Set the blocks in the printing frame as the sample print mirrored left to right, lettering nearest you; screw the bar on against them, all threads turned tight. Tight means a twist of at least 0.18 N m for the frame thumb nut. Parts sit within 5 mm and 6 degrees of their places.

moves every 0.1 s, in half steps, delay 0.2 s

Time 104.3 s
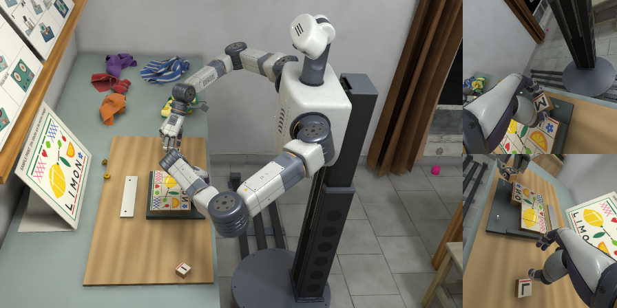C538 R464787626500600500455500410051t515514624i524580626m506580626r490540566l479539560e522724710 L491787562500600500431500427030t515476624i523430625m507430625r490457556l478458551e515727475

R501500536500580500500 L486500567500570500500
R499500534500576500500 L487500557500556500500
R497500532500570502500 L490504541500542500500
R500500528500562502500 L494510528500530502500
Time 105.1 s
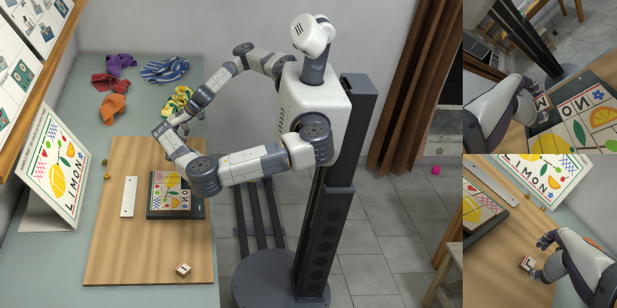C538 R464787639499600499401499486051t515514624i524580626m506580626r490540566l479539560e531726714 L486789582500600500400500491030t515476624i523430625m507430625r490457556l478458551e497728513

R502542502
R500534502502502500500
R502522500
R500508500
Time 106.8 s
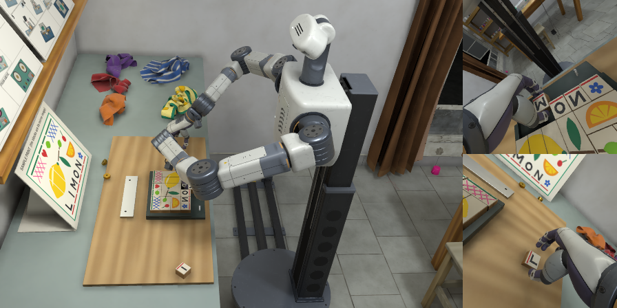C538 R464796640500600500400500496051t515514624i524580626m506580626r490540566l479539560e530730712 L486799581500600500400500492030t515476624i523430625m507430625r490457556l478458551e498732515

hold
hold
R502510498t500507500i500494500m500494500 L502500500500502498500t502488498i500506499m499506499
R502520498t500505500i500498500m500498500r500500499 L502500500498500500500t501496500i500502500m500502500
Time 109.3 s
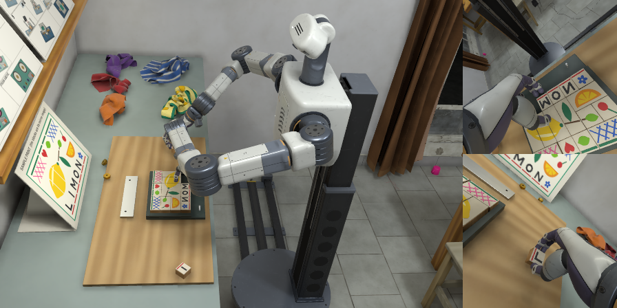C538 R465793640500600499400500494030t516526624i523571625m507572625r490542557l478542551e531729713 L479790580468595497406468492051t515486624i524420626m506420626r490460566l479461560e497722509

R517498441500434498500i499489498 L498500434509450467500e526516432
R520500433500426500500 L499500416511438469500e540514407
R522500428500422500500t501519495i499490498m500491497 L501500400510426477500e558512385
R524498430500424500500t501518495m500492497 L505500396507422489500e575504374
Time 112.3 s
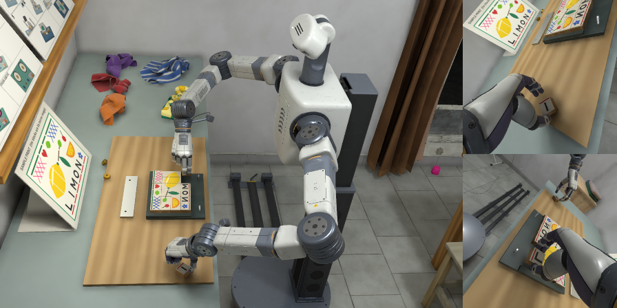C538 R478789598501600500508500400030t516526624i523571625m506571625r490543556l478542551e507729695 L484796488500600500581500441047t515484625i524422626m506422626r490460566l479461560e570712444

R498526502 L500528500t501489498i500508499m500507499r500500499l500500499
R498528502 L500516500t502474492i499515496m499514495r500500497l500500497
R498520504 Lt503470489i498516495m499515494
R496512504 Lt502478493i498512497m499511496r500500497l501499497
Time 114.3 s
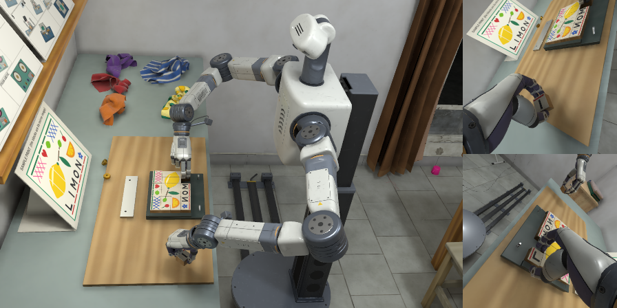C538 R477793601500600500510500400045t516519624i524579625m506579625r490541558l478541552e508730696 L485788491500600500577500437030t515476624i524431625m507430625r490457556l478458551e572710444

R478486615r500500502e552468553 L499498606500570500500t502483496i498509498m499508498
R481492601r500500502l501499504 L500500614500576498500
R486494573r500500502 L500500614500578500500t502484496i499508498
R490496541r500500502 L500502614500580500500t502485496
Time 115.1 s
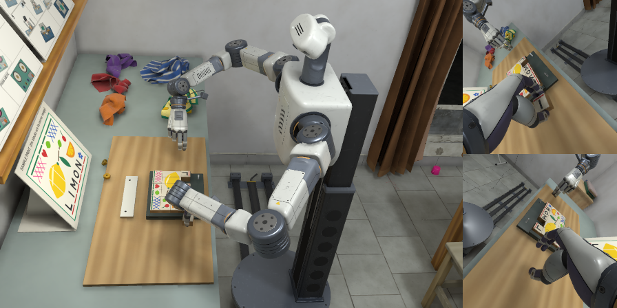C538 R471784631500600500510500400048t516516624i524578625m506578625r490541565l479539559e522721711 L485788533500600500489500401030t515476624i524430625m506430625r490457556l478458551e537721456

R502500498 L500500614500578500500t501487497m500506498e393516617
L500500616500578500500t501488497i499506499e402510630
L502500617500578500500t501489498m500505499e413506643
L502498613500576500500t501490498i499505499m500504499e429502646
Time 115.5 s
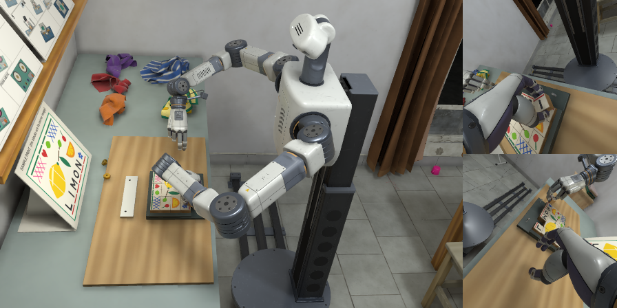C538 R471785631500600500510500400048t516516624i524578625m506578625r490541565l479539560e522721711 L485788557500600500436500423031t515476624i524431626m506430625r490457556l478458551e514726477

L503500605500570500500t501491498e445500646
L500502586500558500500
L501506562500542500500t501492499
L500510540500528502500t501491498
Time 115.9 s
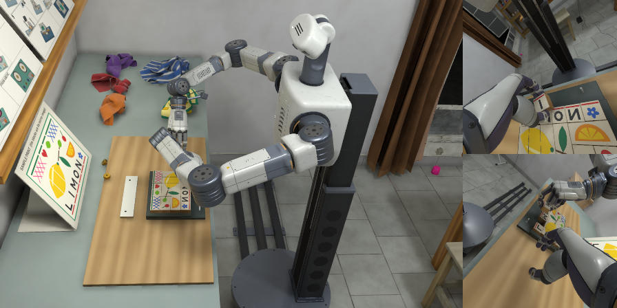C538 R471785631500600500510500400048t516516624i524578625m506578625r490541565l479539560e522721710 L485788580500600500406500467031t515476624i523430626m507430625r490457556l478458551e498727506

L500510520500514502500t501490498
L499508508500506502500
R500500500
hold
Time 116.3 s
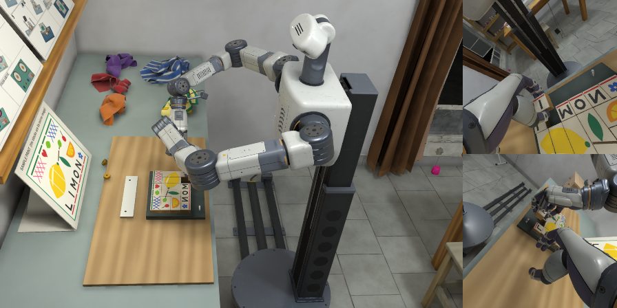C538 R471785631500600500510500400048t516516624i524578625m506578625r490541565l479539560e522721710 L485790590500600500401500489031t515476624i523430626m507430625r490457556l478458551e496728521

hold
L502500502502500498500
L502502502
L502510502
L500520502
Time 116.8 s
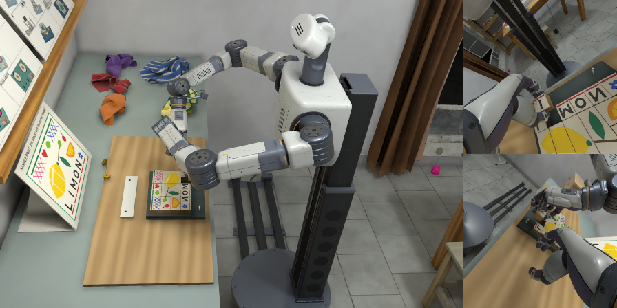C538 R471785631500600500510500400048t516516624i524578625m506578625r490541565l479539560e522721711 L485790590500600500400500490031t515476624i523430626m507430625r490457556l478458551e496728522

L500526502
L500530500
L500528500
L500524500
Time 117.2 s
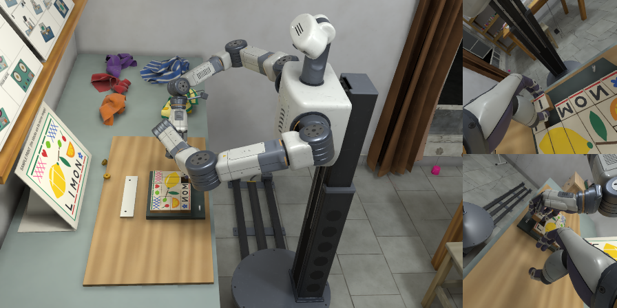C538 R471785631500600500510500400048t516516624i524578625m506578625r490541565l479539560e522721711 L485794591500600500400500490031t515476624i523430626m507430625r490457556l478458551e497730523

L500514500
hold
L500502500
L500502500
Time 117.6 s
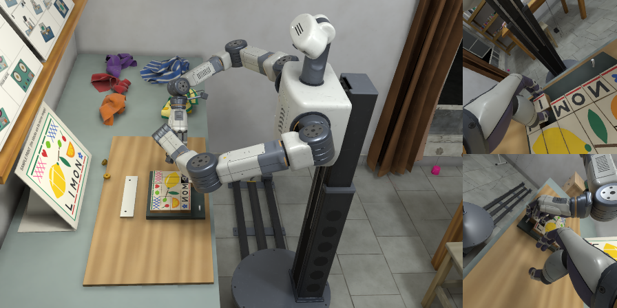C538 R471785631500600500510500400048t516516624i524578625m506578625r490541565l479539560e522721711 L485798591500600500400500490031t515476624i523430626m507430625r490457556l478458551e497732524

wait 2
L502502500t500495499i500502499m500502499
L502500500498502500500t500501500i500501500m500501500
L506496501497502510500t500502500i500498500m500498500e497488492
L510490501498502524500t500504500i500496500m500495500
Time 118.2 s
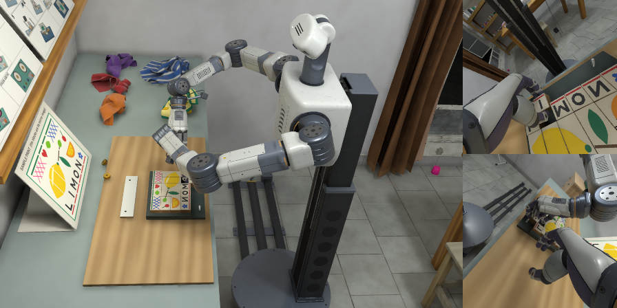C538 R471785631500600500510500400048t516516624i524578625m506578625r490541565l479539560e522721711 L486799591500600500400500490032t515477624i524430625m507430625r490457556l478458551e497733524

L514482499496502542500t500507500i500491500m500491500r500501502l500501501
L512478499495500552500t500506500i500493500m500493500r501503503l501503503e491456465
L498484500499500538500i500496500m500497500r500502506l500501504e492464481
L478494498501500516500t500501500r500501504l500501503
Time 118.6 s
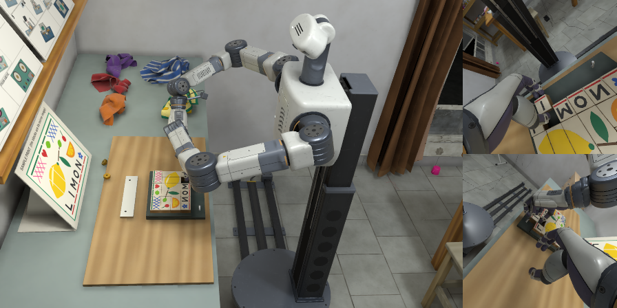C538 R471785631500600500510500400048t516516624i524578625m506578625r490541565l479539560e522721711 L487796591479598498403479492044t515483624i524424626m507423625r490458557l478459551e496729520

L464500497l500499504
L458500496500500500500r500499504l501501504
L464500497l501501504
L474500498r500500502
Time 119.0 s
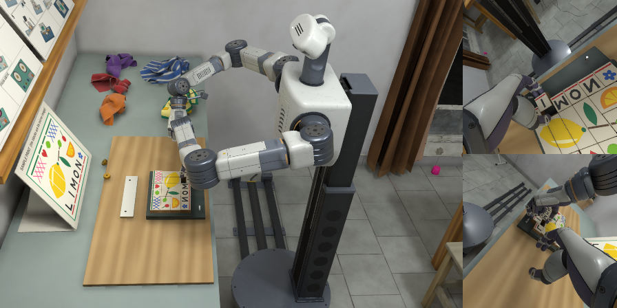C538 R471785631500600500510500400048t516516624i524578625m506578625r490541565l479539560e522721711 L482795590467594498406467492048t515485624i524422626m507422625r490460562l478460556e495724518

L488500501r500500502
Lr500501501
L498500500
Li500501500m499501500
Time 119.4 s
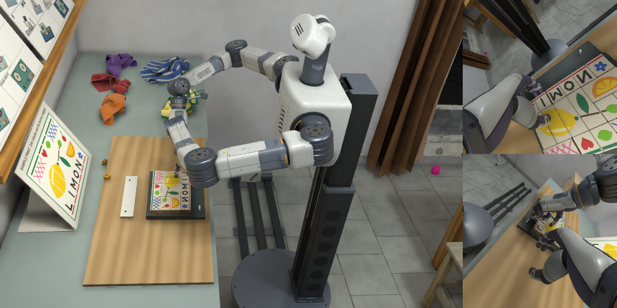C538 R471785631500600500510500400048t516516624i524578625m506578625r490541565l479539560e522721711 L477795590467594497406467492049t515485624i524421626m507421625r490459565l479461559e495724519

Rt499494500i500506500m500506500 L498498500t500505500i500496500m499495500
R495500493500506500500t499489500i500510500m500510500 L500488500i500495500
R487500483500514500500 L504476498500498500500i500495500m500495500
R469500459500532500500t500494500i500505500 L505466494501494490500i500498500m500499500
R452500434500550500500m500502500 L499464484502488476500
R437500414500564500500 L495476465507474461500i500501500e506506472
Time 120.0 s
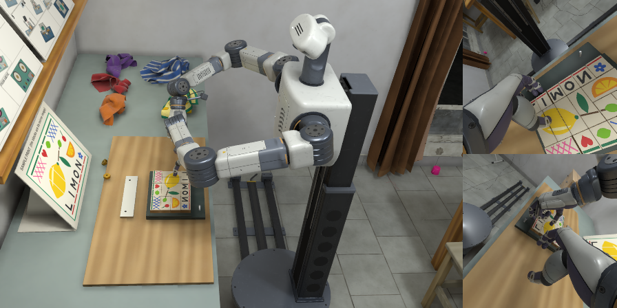C538 R470785629500600500505500400065t515507624i524587625m506587625r490541565l479539560e522722710 L477792590467594497406466492058t515489624i524416626m506416625r490460566l479461559e495723518

R430500404500572500500e443522445 L495492443510458451500
R427500397500578502500e444552427 L495500421517442447500
R423498393500582502500e442564409 L498500407523432448500
R419498391500586502500 L503500398524424460500
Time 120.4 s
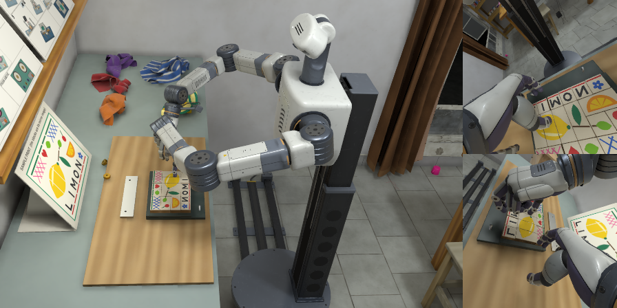C538 R458785614501600500464501407069t515505624i524588626m506589625r490541565l479539560e512725702 L478787583491600498404491473058t515490624i524416626m506416626r490460566l479461559e496724512

R417498388502586502500 L507500396518424475500
R421506391502584502500 L509498398511424489500
R425512397500580502500 L511498401504424498500e604494367
R439536418500566502500 L513498403500424500500e613476375
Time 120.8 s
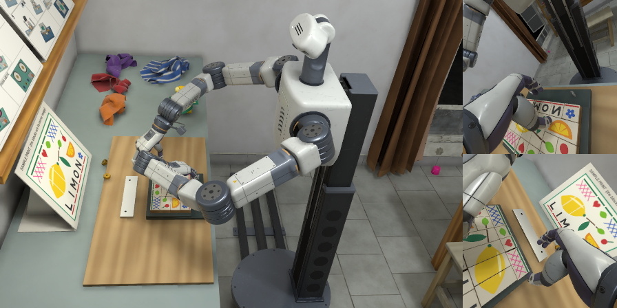C538 R442785591501600500418501443069t515505624i524588626m506589625r490541565l479539560e499736680 L479787564517597516432523431058t515490624i524417626m506416626r490460566l479461559e509732487

R457556442502548502500 L512498405500426500500
R477564468502528502500 L510498415500432500500
R489556487502512502500e501510466 L508498428500442502500
R496534500e499498492 L506498454500462502500
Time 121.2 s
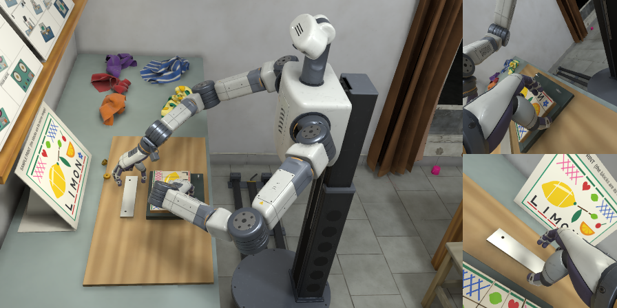C538 R429791573501600499401501486069t515505624i524588626m506589625r490541565l479539560e492742652 L481786544506597525478525406058t515490624i524417626m506416626r490460566l479461559e532729461

R498514504e498496500 L502500474500480500500
L499502490500492500500
R500502502500502500500
L500500500
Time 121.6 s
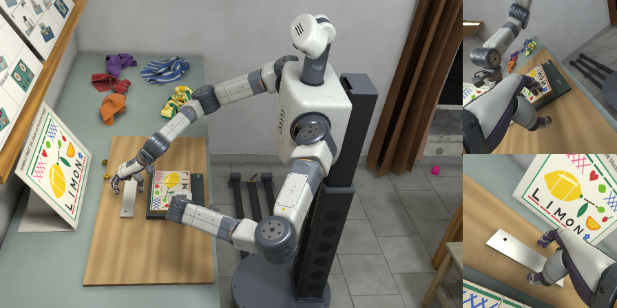C538 R428799572500600500400500491069t515505624i524588626m506589625r490541565l479539560e492743648 L482786533498597525507525404058t515490624i524417626m506416626r490460566l479461559e546725452

hold
Rt500505500i500497500m500496500
R500508498t500513500i500489500m500488500
R500520498500498500500t500513500i500489500m500488500
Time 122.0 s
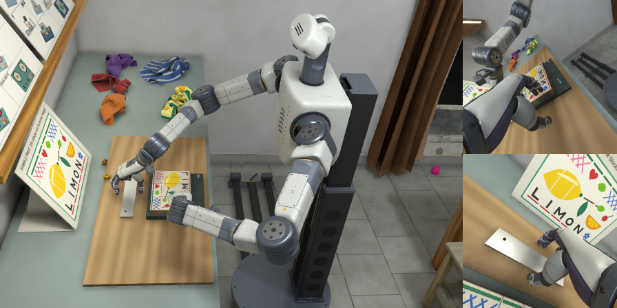C538 R428799572500600500400500492069t515505624i524588626m506589625r490541565l479539560e492743648 L482786532497597525508525404058t515490624i524417626m506416626r490460566l479461559e546725452

R500524498t500512500i500489500m500488500
R500520500t500505500i500497500m500497499
R500512500t500499500i500497500m500497500
Rt501505499i500496499m500496499
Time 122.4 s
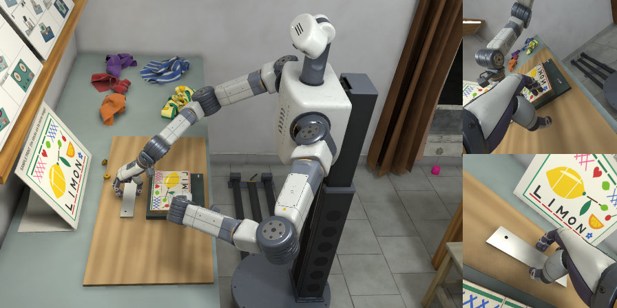C538 R428802572500600500400500491044t515518624i524577626m506576626r490541565l479539560e493745647 L482786532497597525508525404058t515490624i524417626m506416626r490460566l479461559e546725452

Rt501506499r500500499l500501499
Rt501509499i500495499m500495499r500500498l500501498
Rt501511499m500495499r500500497
Rt501512499i499495500m500494499l500500498
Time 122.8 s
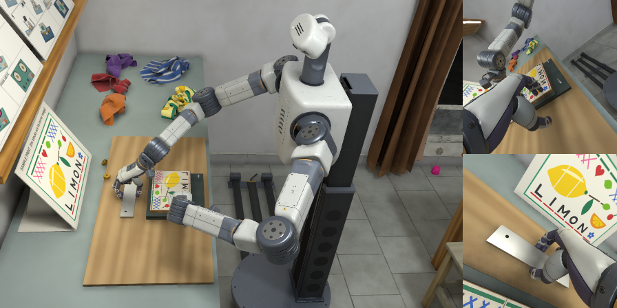C538 R428803572500600500400500491042t515517624i524575625m507575625r490541565l479539559e493745647 L482786532497597525508525404058t515490624i524417626m506416626r490460566l479461559e546725452

Rt501513498i499494499l500500498
Rt501514498m499492498r500500498
Rt501515497i499493499l500501498
R500488502t501516497i499492499m499491498
R500468502500500498500t501517497r499501499
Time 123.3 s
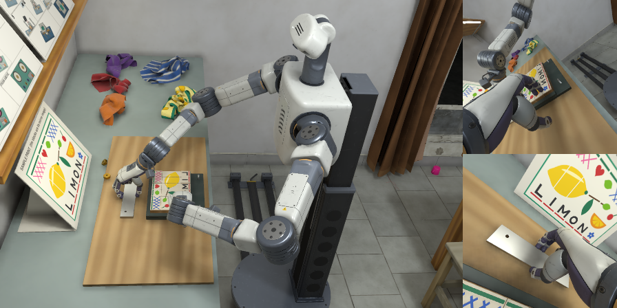C538 R428803572500600500400500491041t515518624i524575625m506574625r490541562l479540556e493745647 L482786532497597525508525404058t515490624i524417626m506416626r490460566l479461559e546725452

R498442500t501519496i499490498m500490497r499501499l501500499
R500430498500498500500t501517496i499490498m500490497r500501498e485468511
R504438500500494502500r500501498l500501498
R508464501500488500500t502513497i500493499m500492498r500501497
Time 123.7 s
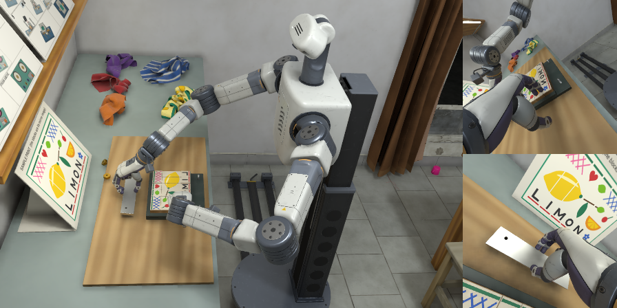C538 R428796572501600500400501491034t515522624i523571625m506571625r490541560l479540555e492743648 L482786532498597525508525404058t515490624i524417626m506416626r490460566l479461559e546725452

R514488501500478500500t502509499i500497500m500495500l500501498
R518496502500466500500t502506499i500498500m500497500r500501498l500500498
R526498504500454500500t501504499i500499500m500498500
R532498503500444500500t500503499r500500501l501500501
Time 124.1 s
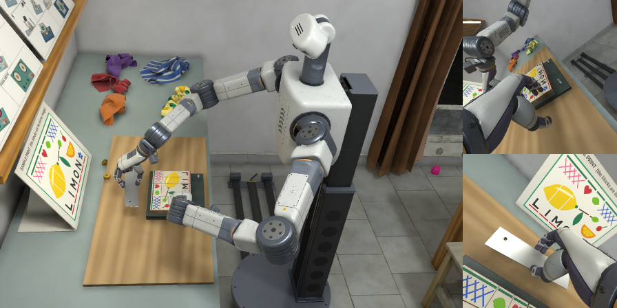C538 R430790572500600500402500479034t515521624i524571625m506570625r490542557l478541552e491739651 L482786532497597525508525404058t515490624i524417626m506416626r490460566l479461559e546725452

R538502503500434498500t499496501i500503500m500504500r500497509l501498508e506486551
R540502503498428498500e504480549
R528500504498448500500
R512500503500478500500
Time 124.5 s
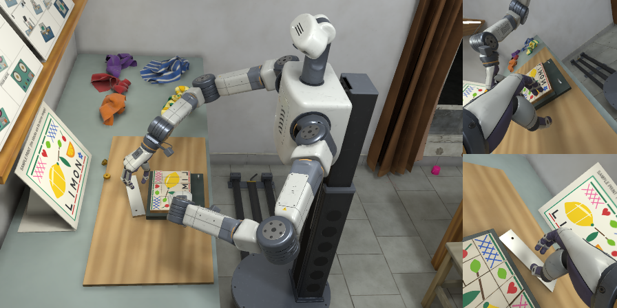C538 R437789572500600501420501440032t516523624i524571625m506570625r490541562l479540556e492738661 L482786532497597525508525404058t515490624i524417626m506416626r490460566l479461559e546725452

hold
hold
R490494501500520500500t500494500i500506500m500506500
R478494502500540500500t500489500i500511500m500511500 L500500500502500500500
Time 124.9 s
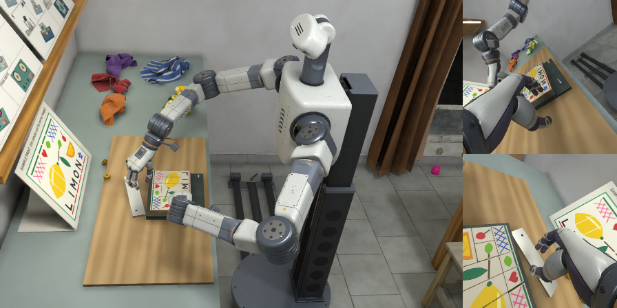C538 R440789573500600500431500428036t515521625i523572625m506572625r490540566l479539559e492736665 L482786532497597525508525404058t515490624i524417626m506416626r490460566l479461559e546725452

R470516499500560500500
R468542499500566500500 L500502500
R474554500500550502500
R486548501500526502500
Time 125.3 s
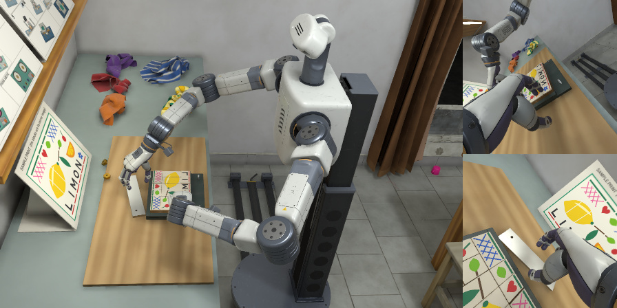C538 R435791573501600500412501452056t515512625i523582625m506582625r490540566l479539559e492738661 L482786532497597526508526404058t515490624i524417626m506416626r490460566l479461559e547725452

R496530502
R500510500500502500500
hold
hold
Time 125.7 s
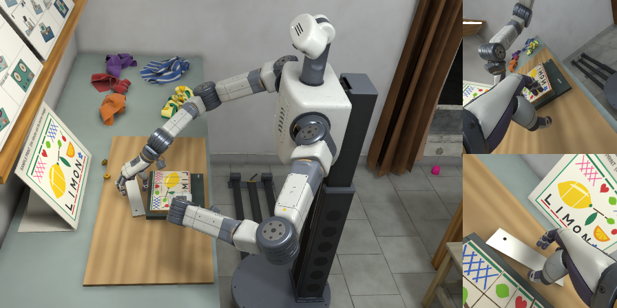C538 R432799573500600500405500469058t515511625i523583625m506583625r490540566l479539559e494744655 L482786533497597526508526404058t515490624i524417626m506416626r490460566l479461559e546725452

R500512500t500506500i500494500m500494500
R500522500i500489500m500489500
R500526500t500506500i500494500
R498518500t500504500i500495500m500495500
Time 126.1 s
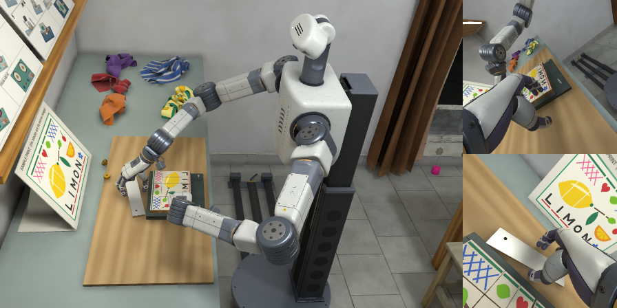C538 R432801573500600500405500469052t515513625i523580625m506580625r490540566l479539559e494744655 L482786532497597526508526404058t515490624i524417626m506416626r490460566l479461559e546725452

R500512500t500504500i500501500m500501500
Rt500500499m500499500e498496502
Rt501515497i499493499m500491498r500501499l500500499
Rt502528493i499484497m499484495r500500497l500500497
